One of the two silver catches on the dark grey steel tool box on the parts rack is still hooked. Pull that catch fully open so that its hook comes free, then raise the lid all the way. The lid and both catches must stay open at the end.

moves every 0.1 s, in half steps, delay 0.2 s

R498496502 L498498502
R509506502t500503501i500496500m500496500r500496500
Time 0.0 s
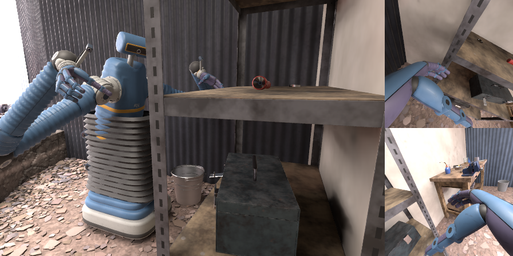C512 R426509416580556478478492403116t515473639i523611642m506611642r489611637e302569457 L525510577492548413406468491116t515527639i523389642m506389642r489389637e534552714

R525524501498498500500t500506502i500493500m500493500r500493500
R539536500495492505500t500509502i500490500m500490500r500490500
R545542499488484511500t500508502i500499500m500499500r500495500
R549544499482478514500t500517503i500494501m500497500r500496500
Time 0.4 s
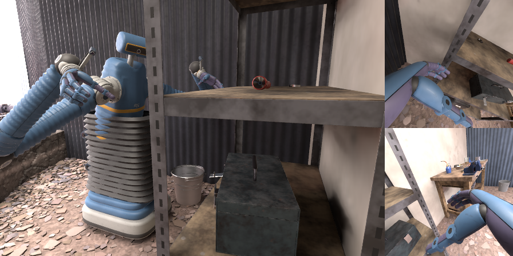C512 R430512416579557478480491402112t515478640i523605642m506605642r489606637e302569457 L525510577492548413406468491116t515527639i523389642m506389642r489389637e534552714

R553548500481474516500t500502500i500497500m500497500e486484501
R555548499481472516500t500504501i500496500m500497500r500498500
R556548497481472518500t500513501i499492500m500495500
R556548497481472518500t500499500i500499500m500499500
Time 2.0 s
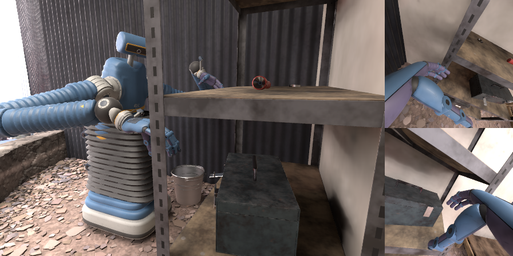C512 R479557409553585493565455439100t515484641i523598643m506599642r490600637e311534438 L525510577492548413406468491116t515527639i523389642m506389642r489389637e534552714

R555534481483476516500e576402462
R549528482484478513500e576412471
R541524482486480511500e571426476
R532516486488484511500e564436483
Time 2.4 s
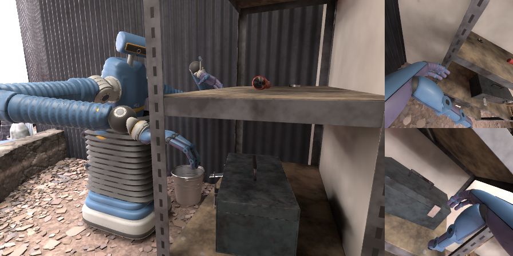C512 R490566405544590491580457459100t515484641i523598643m506599642r490600637e325514430 L525510577492548413406468490116t515527639i523389642m506389642r489389637e534551714

R524510489491488508500e553452488
R515506493495492505500e539468492
R505500497e522484496
Re510494498
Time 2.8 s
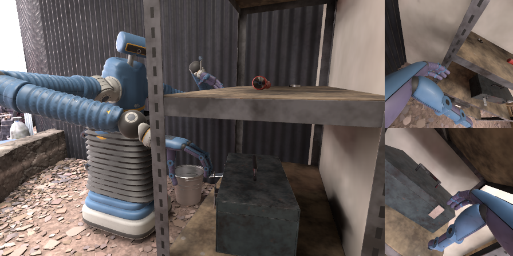C512 R497571401538592488587460472100t515484641i523598643m506599642r490600637e337501426 L525510577492548413406468491116t515527639i523389642m506389642r489389637e534551714

hold
hold
hold
hold
R496492503
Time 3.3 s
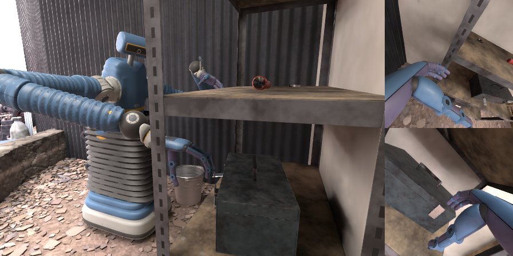C512 R498571401538592488587460472100t515484641i523598643m506599642r490600637e339500426 L525510577492548413406468490116t515527639i523389642m506389642r489389637e534551714

R496490503
hold
hold
R500496502
R515502501498500500500
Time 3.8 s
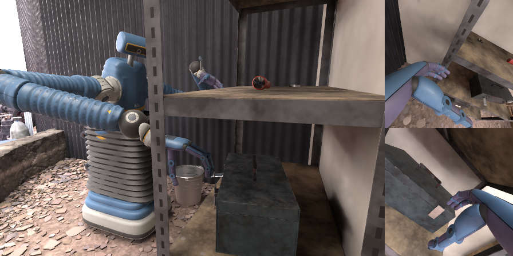C512 R497571401538592488587460472100t515484641i523598643m506599642r490600637e338500426 L525510577492548413406468491116t515527639i523389642m506389642r489389637e534551714

R527510503
R527518503
R516522499
R506522499500500498500
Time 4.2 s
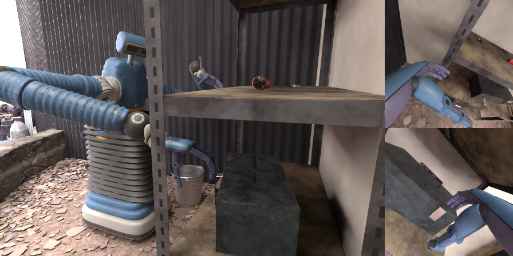C512 R501573402538592488588460473100t515484641i523598643m506599642r490600637e342498425 L525510577492548413406468490116t515527639i523389642m506389642r489389637e534551714

R502518502
R500516500
R500512500
R498510502
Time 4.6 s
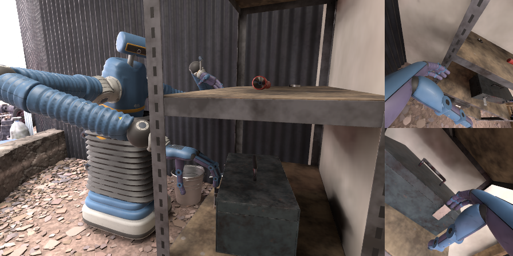C512 R503578401538592488587460473100t515484641i523598643m506599642r490600637e346498424 L525510577492548413406468490116t515527639i523389642m506389642r489389637e534551714

R496510503
R494512501i501501500
R490512502m500498500
R487510505 L500496502
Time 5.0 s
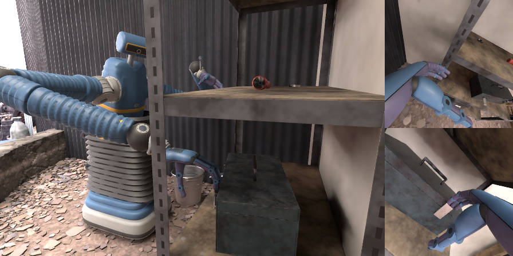C512 R503580401539591487587459473101t515484641i523599642m506601642r490600637e346500424 L525510577492548413406468491116t515527639i523389642m506389642r489389637e534551714

R483510505i500497500m500495501
R477506507i500495500m500493501
R473502509i500498500
R469508510500500500500
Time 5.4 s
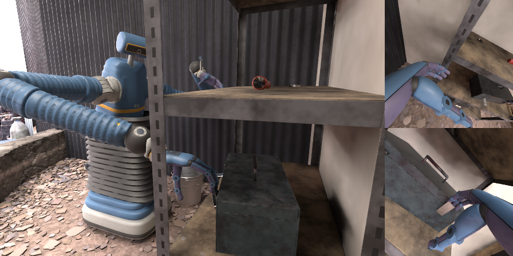C512 R500583402539591487587459473101t515484641i523600642m506601642r490600637e344502424 L526510577492548413406468491116t515527639i523389642m506389642r489389637e534552714

R469514508i500501500
R473518507500500498500
R477522507m500501500
R481526506500500498500m500502500
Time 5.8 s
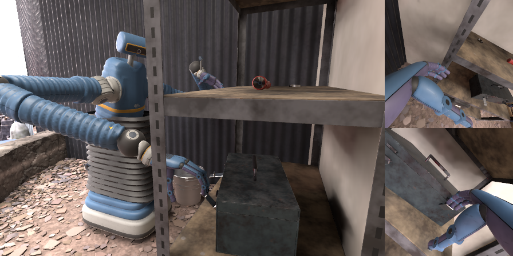C512 R494586403539591487587459473100t515483641i523599642m506597643r490600637e338505426 L525510577492548413406468491116t515527639i523389642m506389642r489389637e534551714

R485526505
R489526504500500498500i499499501
R493526504
R496524501498500498500
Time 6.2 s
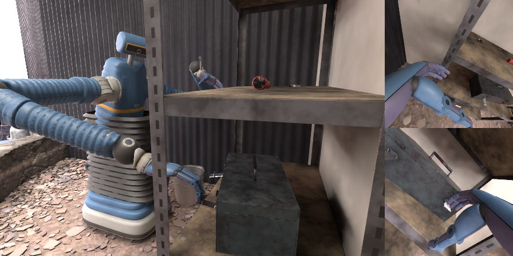C512 R491592404541590487586457473101t515483641i523600642m506599643r490600637e335509426 L525510577492548413406468491116t515527639i523389642m506389642r489389637e534551714

R498518500
R498512500500500500500i500498500
R500508500i500496500
R495498503500500500500
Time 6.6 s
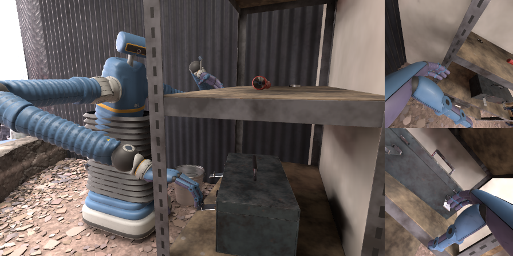C512 R490596404543589486585455473102t515483641i523602642m506599643r490600637e335510426 L525509577492548413406468491116t515527639i523389642m506389642r489389637e534551714

R485490509498500498500i500494501
R473488520497500496500
R468490525499500494500i500501500
R477494519
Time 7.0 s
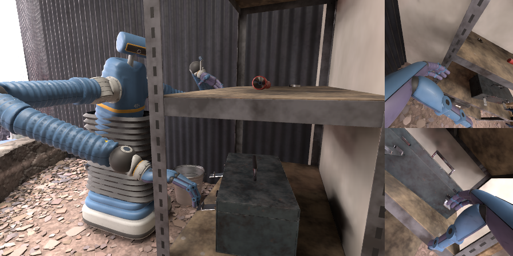C512 R488596405545588486584453474099t515484641i523597642m506599643r490600637e332512427 L526510576492548413406468491116t515527639i523389642m506389642r489389637e534552714

hold
hold
hold
hold
